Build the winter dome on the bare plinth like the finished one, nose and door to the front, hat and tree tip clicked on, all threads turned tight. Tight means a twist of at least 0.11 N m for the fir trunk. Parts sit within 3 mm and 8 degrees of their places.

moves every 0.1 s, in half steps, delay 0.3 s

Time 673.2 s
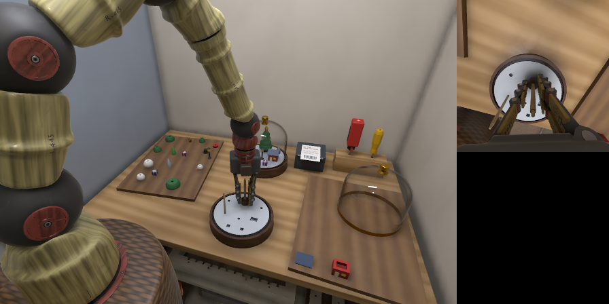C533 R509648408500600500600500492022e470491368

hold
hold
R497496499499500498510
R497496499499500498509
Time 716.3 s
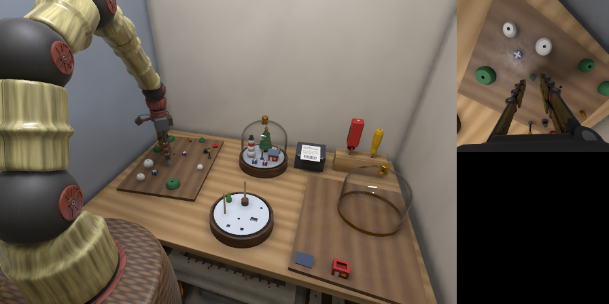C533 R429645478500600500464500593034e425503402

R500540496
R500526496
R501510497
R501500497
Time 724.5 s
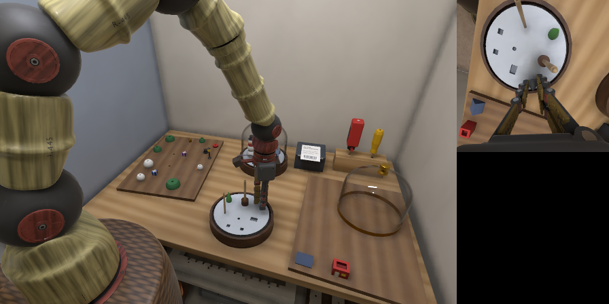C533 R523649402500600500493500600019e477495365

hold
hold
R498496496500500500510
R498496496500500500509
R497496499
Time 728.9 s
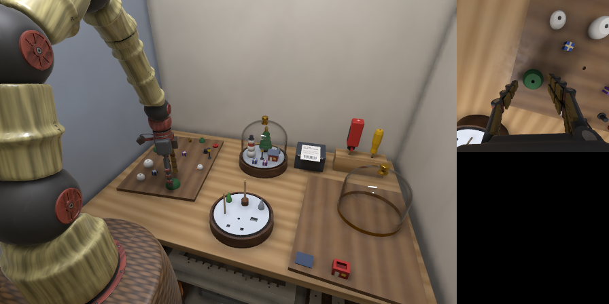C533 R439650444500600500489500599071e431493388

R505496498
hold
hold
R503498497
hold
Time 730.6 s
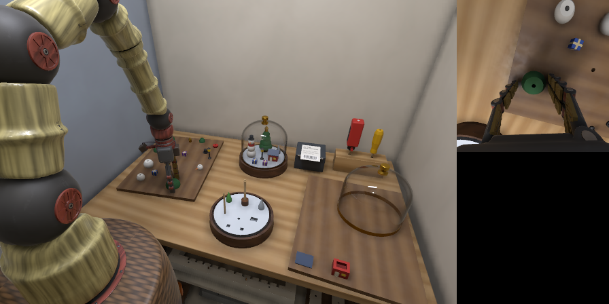C533 R440658444501600500489500599071e432498392

hold
hold
hold
R501484497498500501490
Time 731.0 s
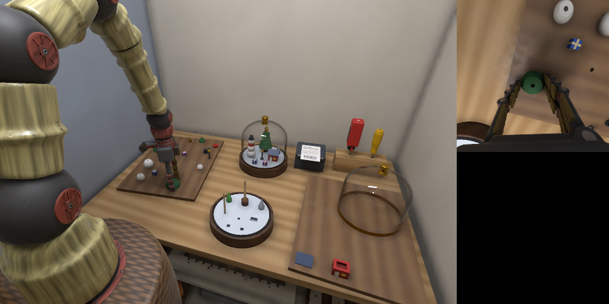C533 R440657444501600500489500599056e432498392

R503464497498500501490
R515436493500500500490
R527420483
R547416474
R568424465500498500500
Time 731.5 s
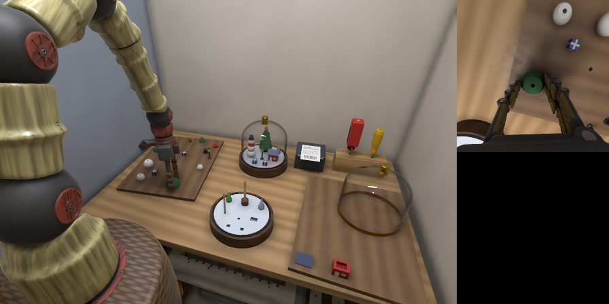C533 R440654444500600500489500599056e432496390

R579436457
R585446455498498501500
R590456452497496499500
R592462451
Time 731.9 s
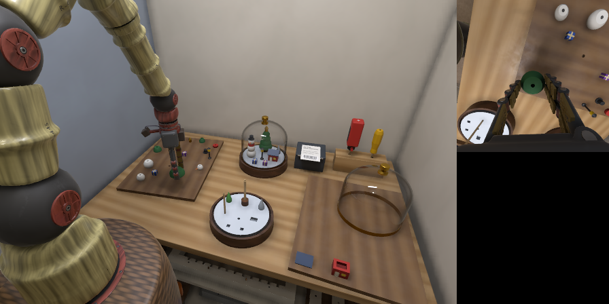C533 R452636438500600501488499599055e437483375

R594466451499498498500
R595468448499498498500
R595468448
R596468450499498498500
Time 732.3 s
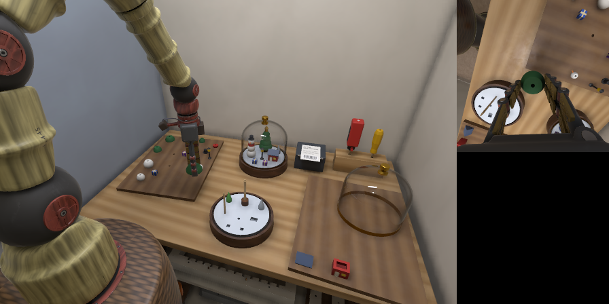C533 R468629430500600500486500599055e442479368

R593470449
R593470449499498498500
R590474452499496498500
R579482457
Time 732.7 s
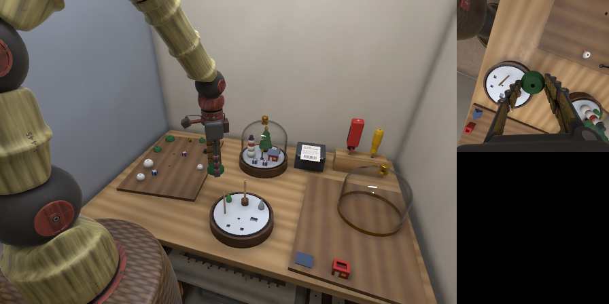C533 R491621418499600501485499599055e450476358

R550504471
R522520486
R505518498
hold
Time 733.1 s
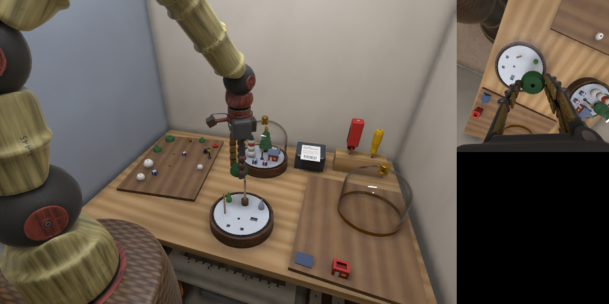C533 R508617408499600501483499599055e456476355

hold
hold
hold
hold
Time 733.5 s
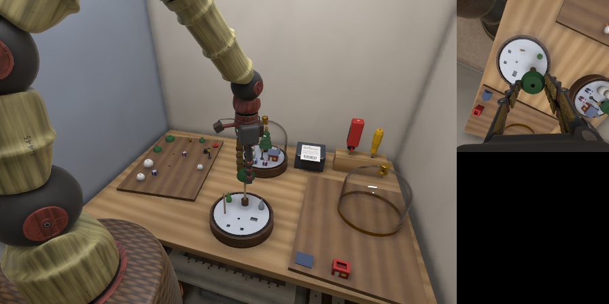C533 R510621408500600500483500599055e458477356

R496498500
hold
hold
hold
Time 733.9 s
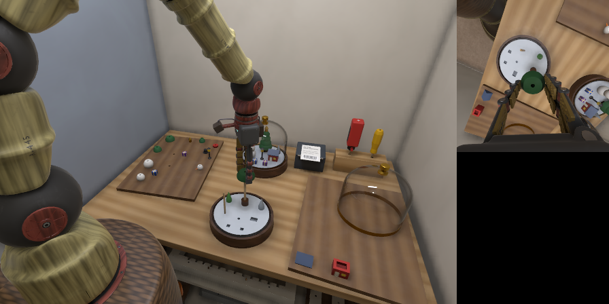C533 R510621408500600500483500599055e458477356

R497496499
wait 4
R497506497
R497514497
R497520499
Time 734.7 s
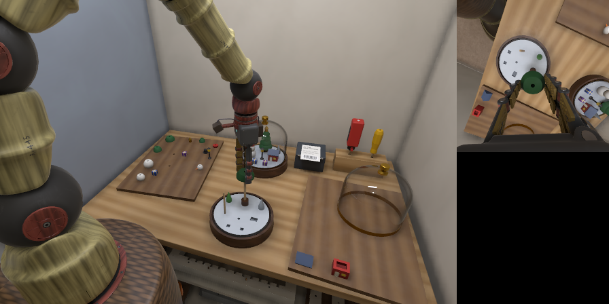C533 R510621408500600500483500599055e457477356

R497520499
R497526499
R497534499
R497546497
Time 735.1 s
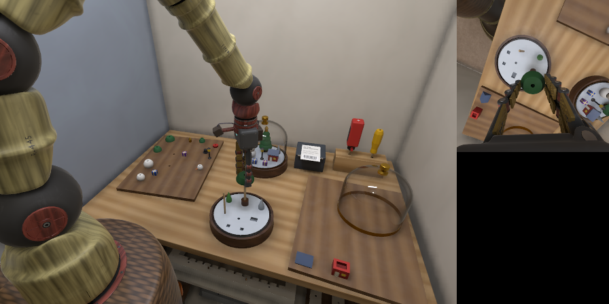C533 R510624408500600500483500599055e459479357

R497556497
R497558497
R497554499
R497542499
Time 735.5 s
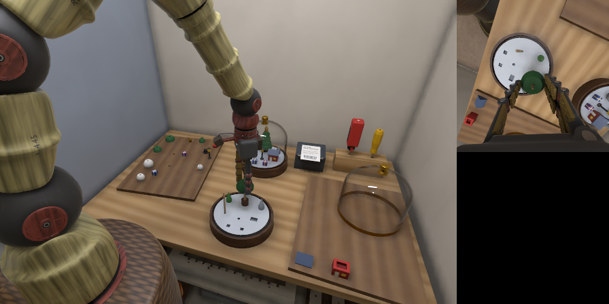C533 R509633408500600500483500599055e462483361

R497526497
R497510497
hold
hold
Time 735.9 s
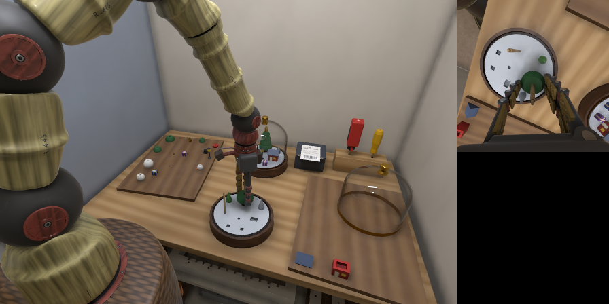C533 R509645408500600500483500599055e468490366

R497498497500500500510
hold
hold
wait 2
R499498498
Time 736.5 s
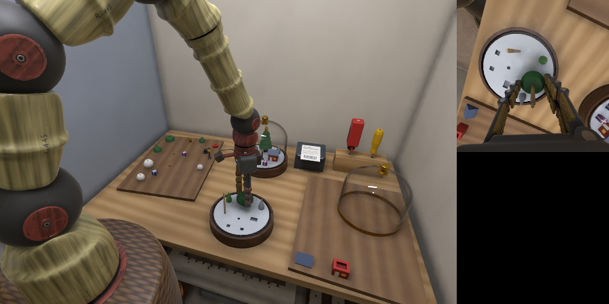C533 R509645408500600500483500599055e468490366

hold
hold
hold
hold
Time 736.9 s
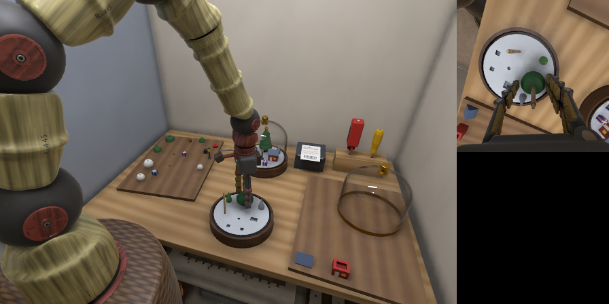C533 R509646408500600500483500599065e468490366

R497480499
R497460499
R498432501
R496414502
R491402515
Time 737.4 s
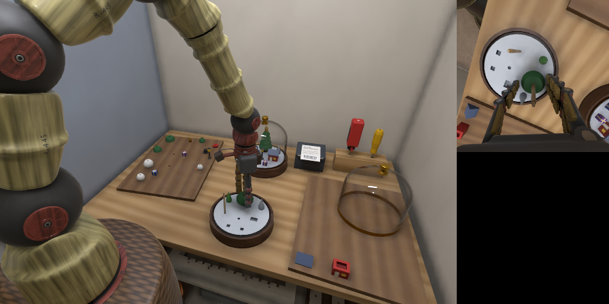C533 R510643408500600500483500599065e467489366

R478406528498498501497
R463426550498492501500
R452452568500484500500
R444476580500476500500
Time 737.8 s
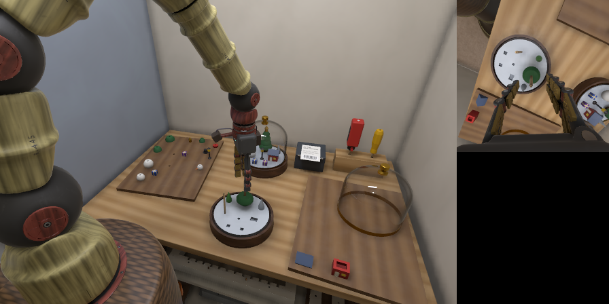C533 R507623411501600500482500598065e457479358

R440490585500470500500
R438498585502470499500
R436504586502472499500
R436508586502474499500
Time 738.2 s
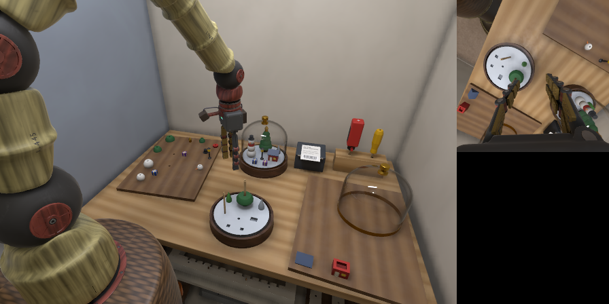C533 R496617427501600500467501594062e451478363

R436512586502474499500
R437512588504476500500
R439512587504476500500
R438510585502476499500
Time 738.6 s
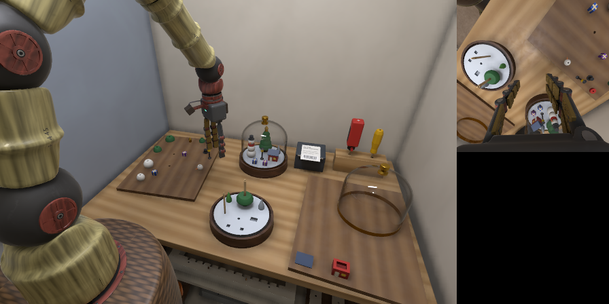C533 R483619446503600500449501586062e447482374

R438510585502476499500
R439512587504474500500
R438512585504474500500
R438510585503476501500
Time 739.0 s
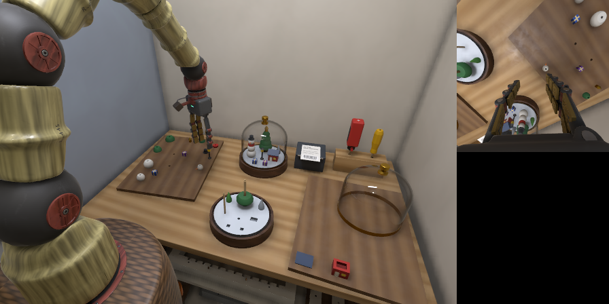C533 R471621462503600501436502577062e443486383

R440510585503476501500
R440512586504476500500
R440512586504476500500
R440510586504476500500
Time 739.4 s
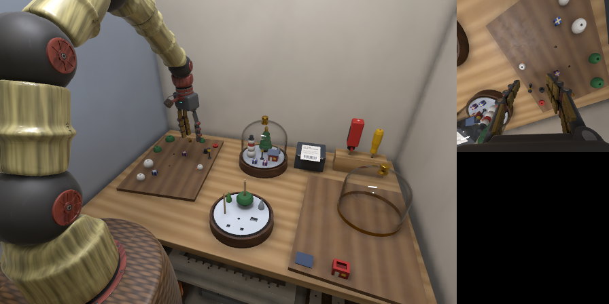C533 R456625484503600502421501562062e437496397

R440510585504476500500
R441510584503474501500
R441512584503474501500
R440516586504474500500
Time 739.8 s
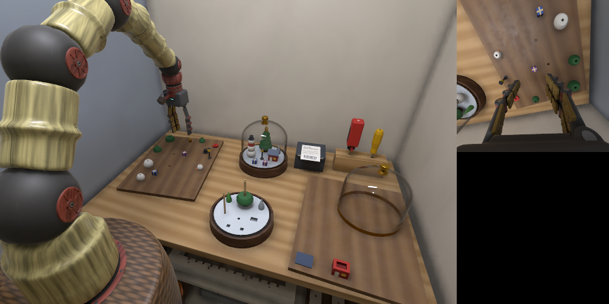C533 R442628503503600505412501547062e430507408

R441522584504472500500
R445530578504472500500
R451542571504476500500
R459556556504484500500
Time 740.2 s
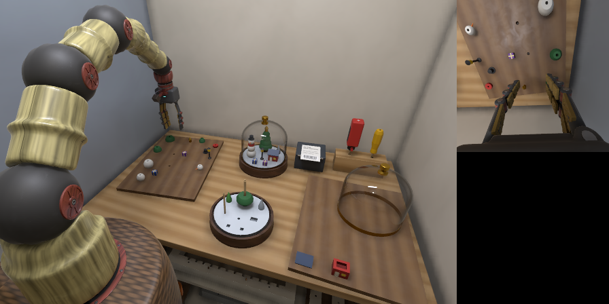C533 R429632522502600506404501528062e424523420

R472566539
R487558519
R499542503
R505516496
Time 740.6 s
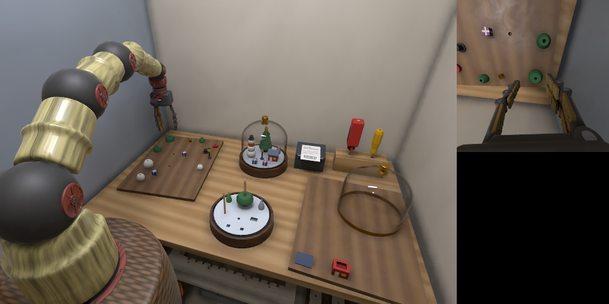C533 R419644535502600507401501516062e420544428

R504502494
hold
hold
hold
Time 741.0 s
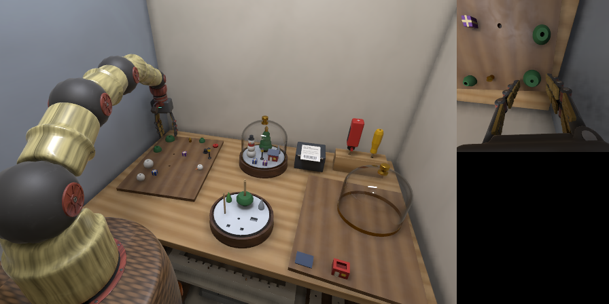C533 R419649536501600508401500516062e420549429

hold
R504494494
R505492491
hold
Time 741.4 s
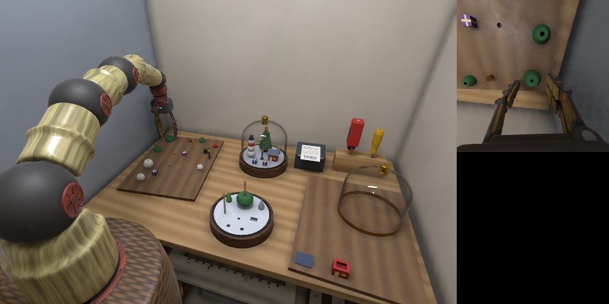C533 R419650536501600508401500516062e420549429

hold
R502498495
hold
R502498495
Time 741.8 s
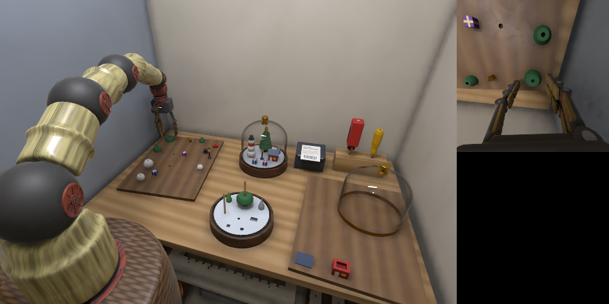C533 R419649536501600508401500516062e420548429

R502506495
R502514495
R502524495
R500524496
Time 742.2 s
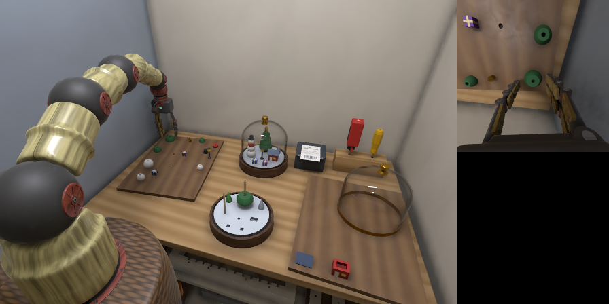C533 R420650536501600508401500516062e420549429

R500522496
R500514496
hold
hold
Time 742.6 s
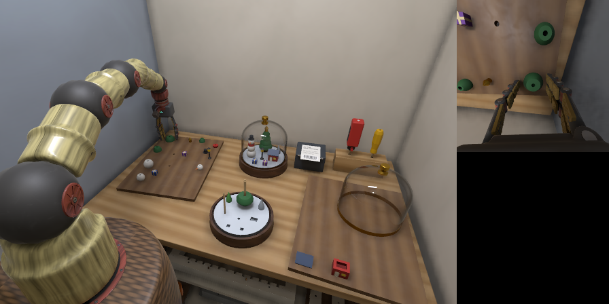C533 R420656536501600508401500516062e420553430

hold
R502502495500500500482
hold
hold
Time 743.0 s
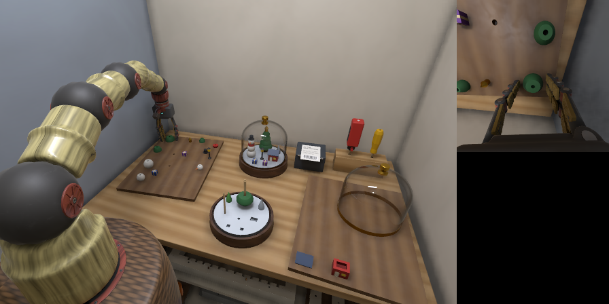C533 R419657536501600508401500516062e420554430

hold
hold
hold
hold
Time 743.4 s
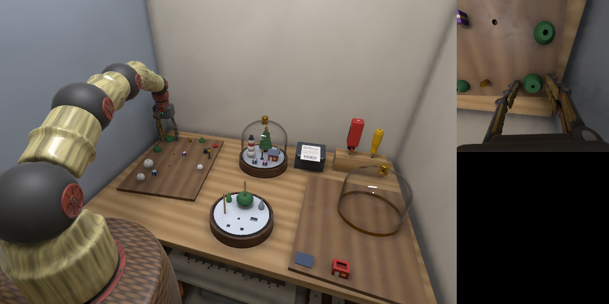C533 R419656536500600508401499516057e420554430

hold
hold
R503502492499500498496
hold
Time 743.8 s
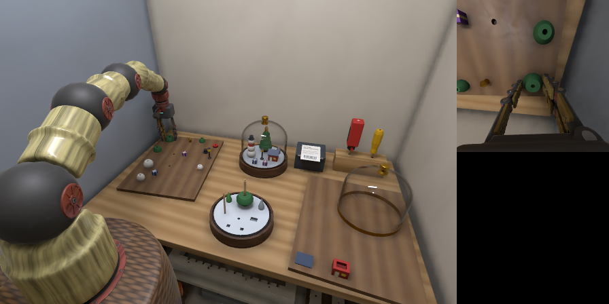C533 R419656536500600508401499516047e420554430

hold
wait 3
R503486492499500498490
R506468489
R513438476
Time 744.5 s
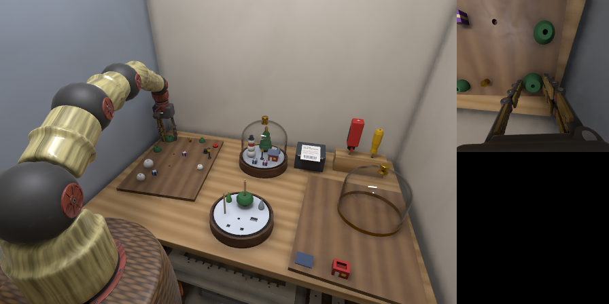C533 R419656536501600508401499516047e420554430

R525420458
R540420438
R550436422
R560454415
